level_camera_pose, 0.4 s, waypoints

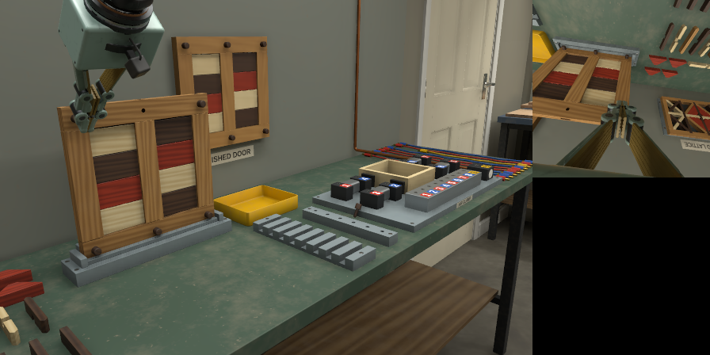R -325 109 787, -49 70 52, -73 0 -68, 0. Base. Camera 412, -1 28 96, 100 3 0
R419527447451570552427500432000 B500500500

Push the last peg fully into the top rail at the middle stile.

R419527447452571552427500432008
